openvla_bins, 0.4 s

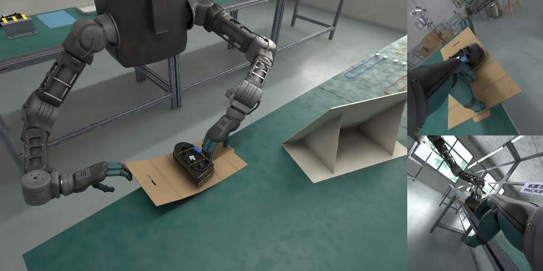R -266 143 879, 59 42 69, 71 -68 -20, 65, tips 15 7 124, 21 87 126, 4 86 125, -12 88 122. L 43 49 974, -2 75 66, 79 -39 47, 72, tips 15 -4 125, 21 -89 126, 4 -93 125, -13 -95 122. Base. Camera 1492, 1 -75 -66

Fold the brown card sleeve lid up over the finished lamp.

159 102 93 128 118 120 173 128 128 128 128 128 128 128 129 128 128 128 128 128 128 128 128 128 128 203 129 130 128 128 126 127 128 127 128 128 128 128 128 128 128
